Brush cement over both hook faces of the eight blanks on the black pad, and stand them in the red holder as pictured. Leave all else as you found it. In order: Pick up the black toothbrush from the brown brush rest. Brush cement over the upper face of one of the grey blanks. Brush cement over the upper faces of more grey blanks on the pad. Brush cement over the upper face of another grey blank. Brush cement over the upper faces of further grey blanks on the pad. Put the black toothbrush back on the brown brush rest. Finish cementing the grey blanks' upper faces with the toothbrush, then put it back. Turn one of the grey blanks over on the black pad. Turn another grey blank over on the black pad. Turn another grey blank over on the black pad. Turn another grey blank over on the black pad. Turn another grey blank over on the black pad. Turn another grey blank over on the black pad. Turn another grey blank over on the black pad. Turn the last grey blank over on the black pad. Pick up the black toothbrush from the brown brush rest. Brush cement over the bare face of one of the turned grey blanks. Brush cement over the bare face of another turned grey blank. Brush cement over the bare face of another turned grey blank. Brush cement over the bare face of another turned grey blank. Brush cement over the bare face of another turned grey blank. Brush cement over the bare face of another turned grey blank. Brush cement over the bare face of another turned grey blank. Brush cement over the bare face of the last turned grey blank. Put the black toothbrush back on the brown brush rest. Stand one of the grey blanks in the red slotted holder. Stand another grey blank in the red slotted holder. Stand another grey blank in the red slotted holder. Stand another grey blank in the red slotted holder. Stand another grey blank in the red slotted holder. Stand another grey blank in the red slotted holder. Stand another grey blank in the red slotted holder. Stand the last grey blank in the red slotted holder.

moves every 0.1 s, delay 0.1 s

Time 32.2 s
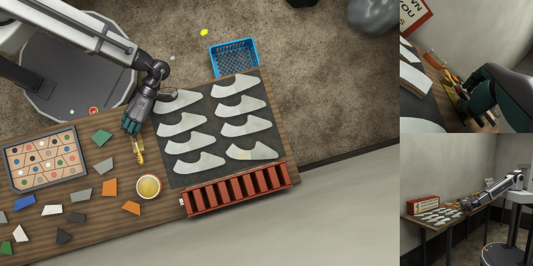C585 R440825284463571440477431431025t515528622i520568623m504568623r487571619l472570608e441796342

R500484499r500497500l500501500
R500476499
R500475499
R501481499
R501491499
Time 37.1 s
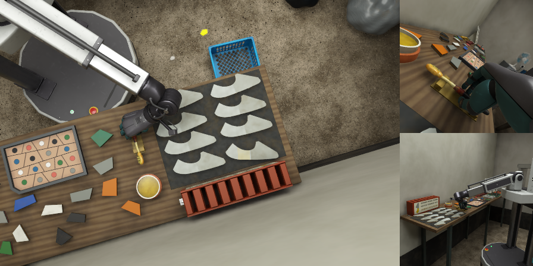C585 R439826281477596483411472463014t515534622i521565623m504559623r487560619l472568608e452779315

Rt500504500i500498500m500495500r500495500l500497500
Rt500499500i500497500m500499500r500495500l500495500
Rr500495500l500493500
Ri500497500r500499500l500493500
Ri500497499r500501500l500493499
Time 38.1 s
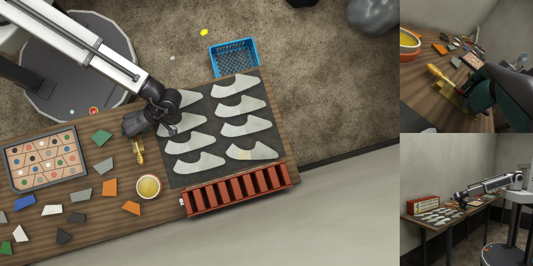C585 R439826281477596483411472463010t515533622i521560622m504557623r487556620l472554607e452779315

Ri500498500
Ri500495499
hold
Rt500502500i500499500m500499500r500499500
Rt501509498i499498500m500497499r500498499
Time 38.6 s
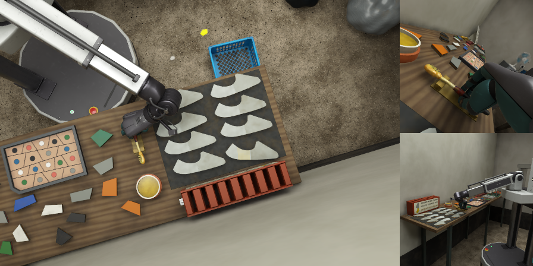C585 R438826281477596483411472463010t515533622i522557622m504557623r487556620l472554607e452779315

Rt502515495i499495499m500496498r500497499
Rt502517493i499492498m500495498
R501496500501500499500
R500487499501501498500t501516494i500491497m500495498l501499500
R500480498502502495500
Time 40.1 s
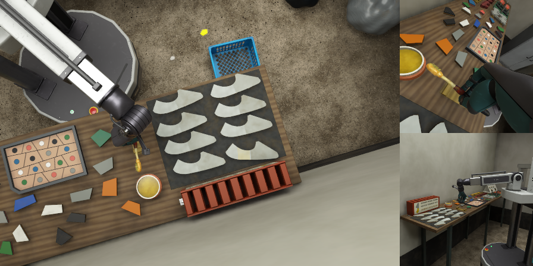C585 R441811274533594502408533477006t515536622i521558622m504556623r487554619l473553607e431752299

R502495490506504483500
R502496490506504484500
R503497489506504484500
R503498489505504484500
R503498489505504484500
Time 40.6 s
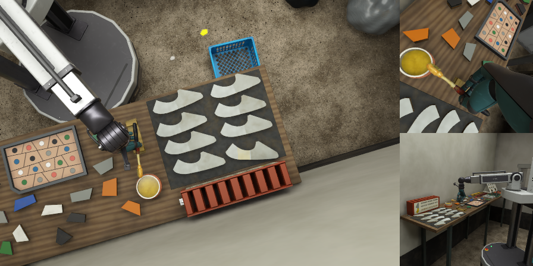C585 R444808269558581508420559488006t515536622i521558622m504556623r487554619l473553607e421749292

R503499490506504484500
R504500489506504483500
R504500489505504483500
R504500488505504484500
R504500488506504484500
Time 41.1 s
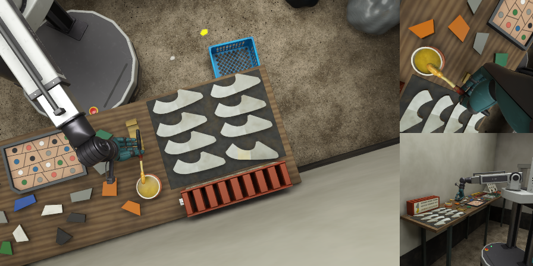C585 R446807263583556510444583501006t515536622i521558622m504556623r487554619l473553607e407752282

R504501489506503484500
R503501491504503486500
R502500493503503490500t500516494r501498499
R502500496502502494500
hold
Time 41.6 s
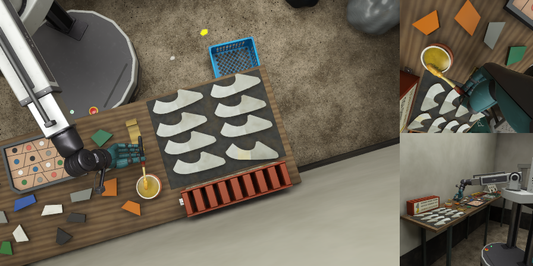C585 R448806259593536509463592510006t515536622i521558622m504556623r487554619l473553607e400757277

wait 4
R501500500
hold
hold
R501509497501500499500
R501519494502500498500
R502522492503500498500
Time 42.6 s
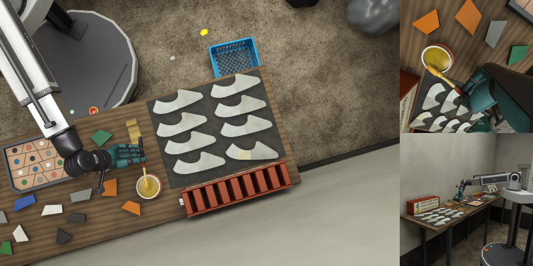C585 R448807258593534509465593511006t515536622i521558622m504556623r488554619l473553607e400759276

R501520493
R501511495501500500500
hold
R500500500
hold
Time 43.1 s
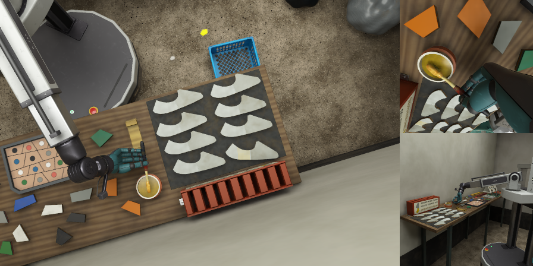C585 R449815255594532510466593514006t515536622i521558622m504556623r488554619l473553607e400767272

R501499500
R502489501t499516494r500499500
R506480505
R522484512501499500500
R540491517501498500500
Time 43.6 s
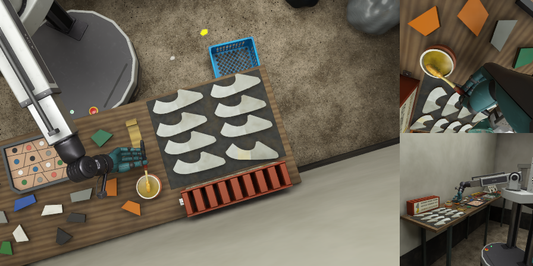C585 R450811256594533510466593514006t515536622i521558622m504556623r488555619l473553607e400763273

R550498519500498500500
R551502520500498500500
R550504520500498500500
R551504520500498499500
R551503519500498499500
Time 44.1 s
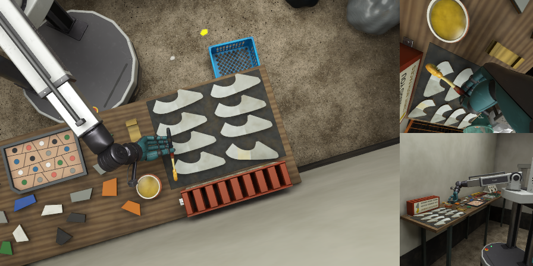C585 R474809267593533514465593513006t515536622i521558622m504556623r487555620l473553607e422762279

R551503519500498500500
R551504520500498500500
R551505520500498500500
R549507519500498500500
R546510517
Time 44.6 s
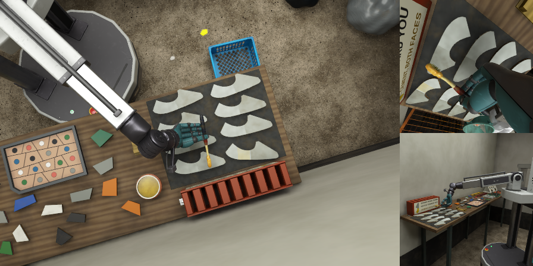C585 R505811279593533518465593512006t514536622i521558622m504556623r487555620l473553607e452764288

R536511514
R524510509
R512506504
hold
hold
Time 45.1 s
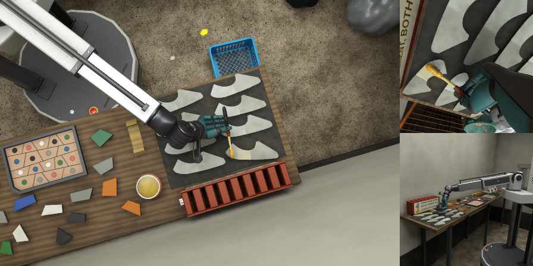C585 R520816285593533518465593512006t514536622i521558622m504556623r487555620l473553607e462768291

Rt501516494r500497499
hold
hold
hold
R499500499
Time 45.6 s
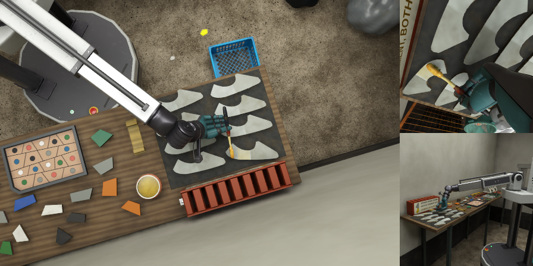C585 R519816285593532518465593512006t515536622i521558622m504556623r487554619l473553607e462768291

hold
R500500499
hold
hold
R500510499502500497500
R500519502504500494500
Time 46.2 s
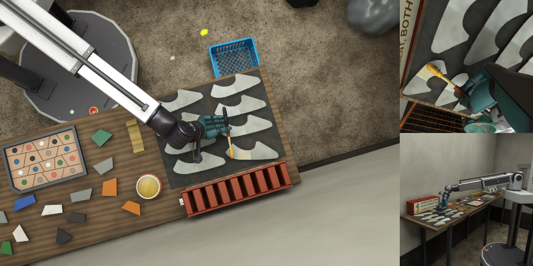C585 R519816285593532518466593512006t515536622i521558622m504556623r487554619l473553607e462768291

R503513518
R507504530
R515500508
R525500480
R538500477
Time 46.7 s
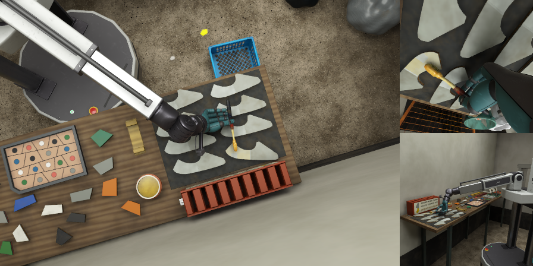C585 R524820290594527519470594515006t514536622i521557621m504556623r487555620l473553607e463774295

R542500488
R509500493
R468500492
R447500500t501517493i499493498
R451500511
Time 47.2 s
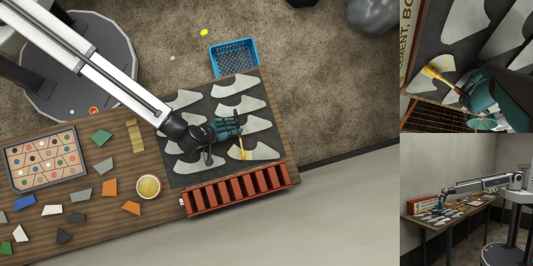C585 R523820284594527519470594515006t514536622i521557621m504556623r487555620l473553607e464774289

R481500521
R513500524
R535501504
R543501481
R540500474
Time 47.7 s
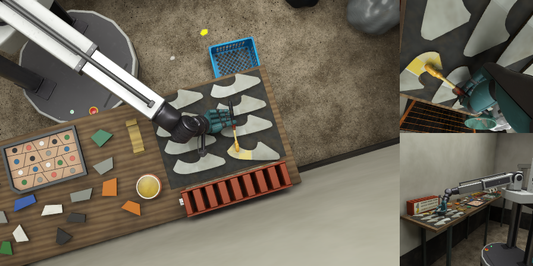C585 R527821289594527519470594515006t514536622i521557622m504556623r487555620l473553607e465774294

R528500479
R494500489
R461500498
R448499509
R454500517
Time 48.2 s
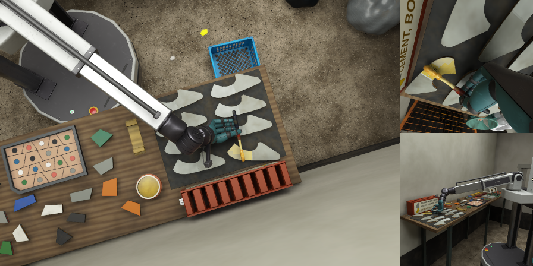C585 R525821283594527519470594515006t514536622i521557622m504556623r487555620l473553607e469775287

R484500524
R515500524
R536501503
R542501480
R539500473
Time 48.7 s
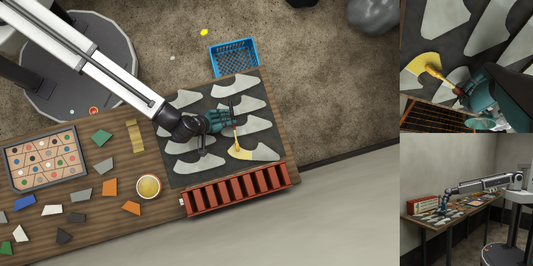C585 R530821288594527519470594515006t514536622i521557622m504556623r487555620l473553607e470775291

R527500478
R494500489
R462500499
R449499510
R454500517
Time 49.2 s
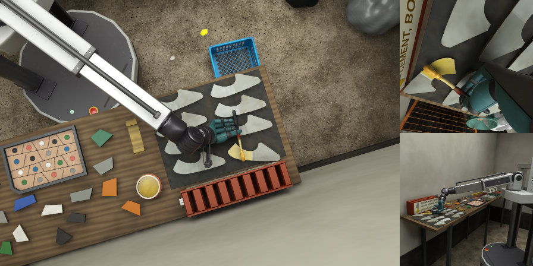C585 R523820284594527519470594515006t514536622i521557622m504556623r487555620l473553607e464774288

R483500524
R515500524
R536501503t502517493r501496498
R542501480
R537500476
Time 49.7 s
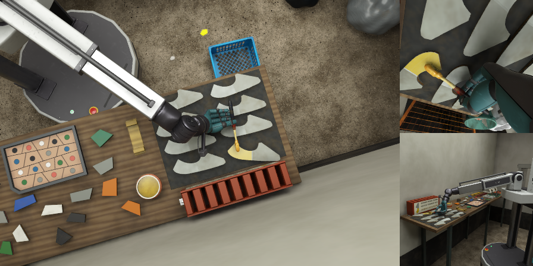C585 R530821288594527519470594515006t514536622i521557622m504556623r487555620l473553607e470775291

R523500485
R491500494
R461500499
R450500507
R455497513
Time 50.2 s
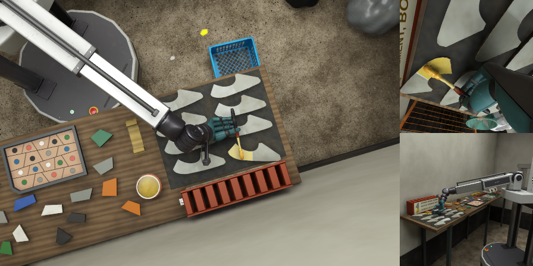C585 R524821284594527519470594515006t514536622i521557622m504556623r487555619l473553607e468775288

R465486511
R473476504
R468479491t502517493r500499499
R458488480500501500500
R453493476501502500500
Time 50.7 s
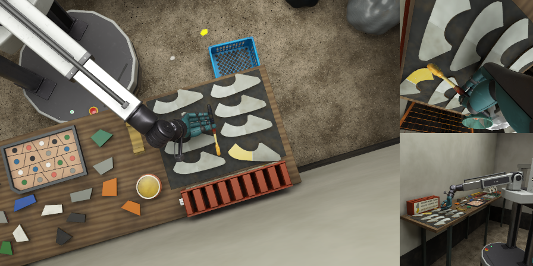C585 R502812284595527518470594515006t515536622i521558622m504556623r487554618l473553607e443767291

R452495475500502500500
R452496475500502500500
R453496475500502500500r501500500
R453496475500502500500
R452495475500502500500
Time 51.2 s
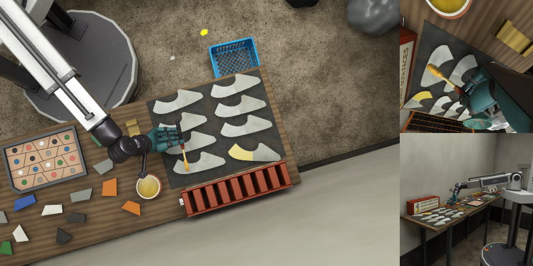C585 R478810272595527515471594516006t515536622i521558622m504556623r488555619l473553607e424765284

R452495475500502500500
R453497475500502500500
R458502475
R465508477500501500500
R479515483
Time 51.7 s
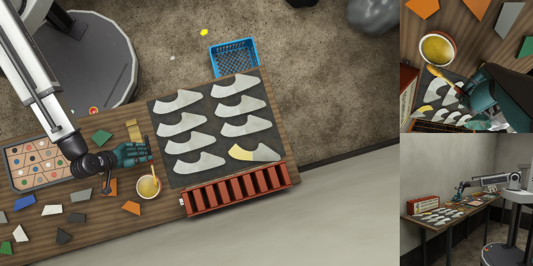C585 R452809259596526512472594517006t515536622i521558622m504556623r488555619l473553607e402763274

R492519490500501501500
R499513495
hold
hold
hold
hold
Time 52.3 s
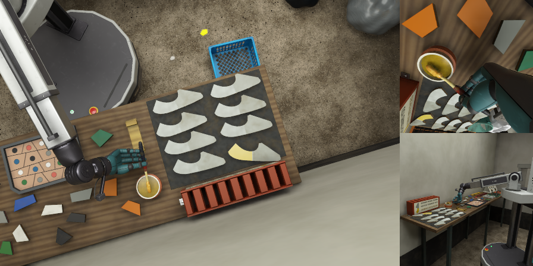C585 R448815255596527511472594517006t515536622i521558622m504556623r488555619l473553607e397768270

hold
R502500501
hold
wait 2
R501491502t500516493r499500500
R504482506
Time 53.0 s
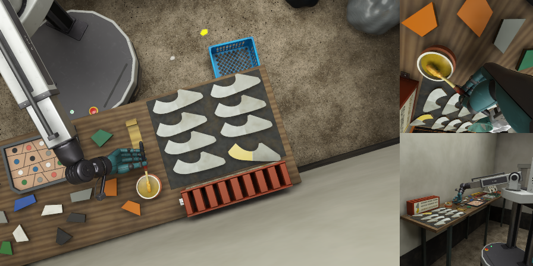C585 R449813256596527511472594517006t515536622i521558622m504556623r488555619l473553607e398767271

R517483514499500501500
R531490523499499501500
R539496527500498500500
R541500528
R542503529500498500500
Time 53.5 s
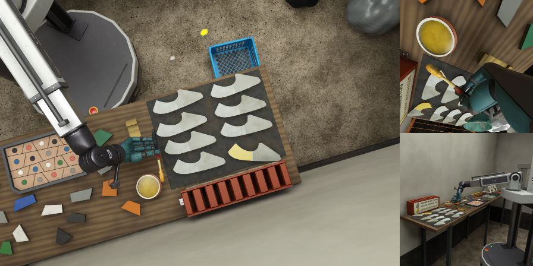C585 R462808266595528513470594516006t515537622i521558622m504556623r487556619l473553607e407762278

R541503529500498500500
R541503529500498499500
R542503529500498499500
R541503528501498500500
R541503529501498500500
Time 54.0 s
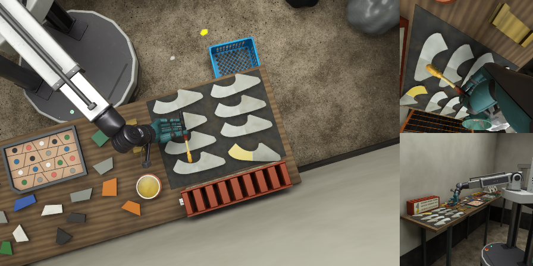C585 R487810284595528516470594515006t515537622i521558622m504556623r487556619l473553607e430764293

R542503529500498500500
R542504529500498500500
R540507527
R537511525500499500500
R529511519
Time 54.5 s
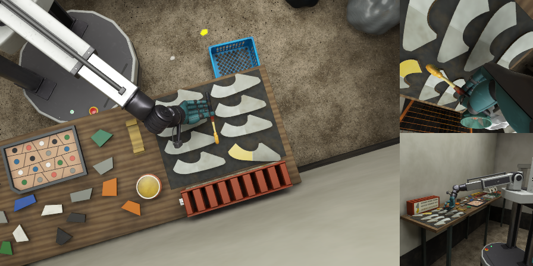C585 R507812299594528519470594514006t515537622i521558622m504556623r487556619l473553607e446766302

R520509513
R509506506
hold
hold
hold
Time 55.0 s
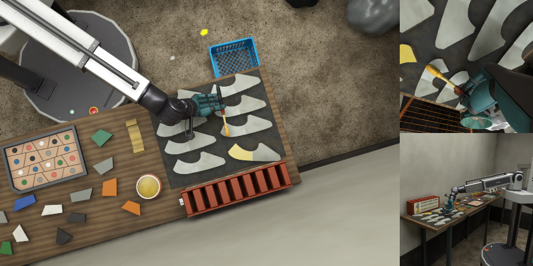C585 R515816304594528519470594514006t515537622i521558622m504556623r487556619l473553607e455769307

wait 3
R499499499
hold
R500500499
hold
hold
R501511500499500503500
R501519503497500505500
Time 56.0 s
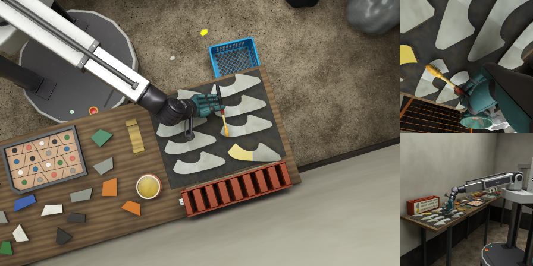C585 R514815303594528519470594514006t515537622i521558622m504556623r487556619l473553607e455769307

R500514519498500504500
R501504531
R513500511
R529500485
R543501486500500500500
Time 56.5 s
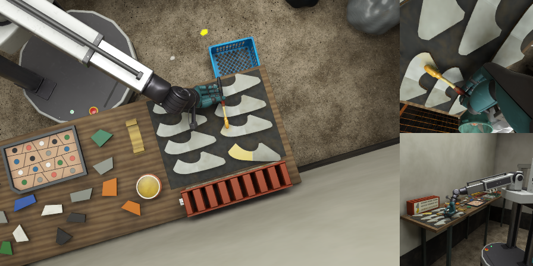C585 R518821310593533518465593512006t514537622i521558622m504557623r487557619l473553607e462772311

R543501498
R510500495
R471499486m501493497
R449499489
R450499499
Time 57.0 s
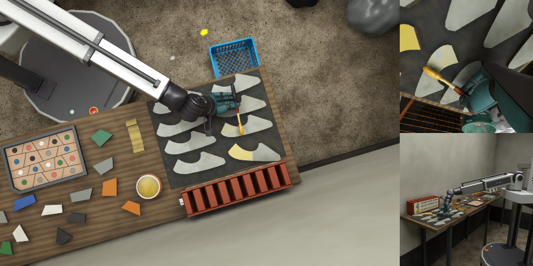C585 R525821305593533518465593512006t514536622i521558622m504557623r487557619l473553607e466772308

R477500516
R507501526
R533501512
R545500491
R544501483
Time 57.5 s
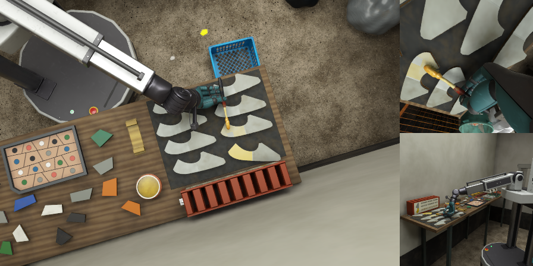C585 R522821310593533518465593512006t514537622i521558622m504557623r487557619l473553607e466772312

R532500485
R497499488
R463499490t502516494
R448500497
R452500506
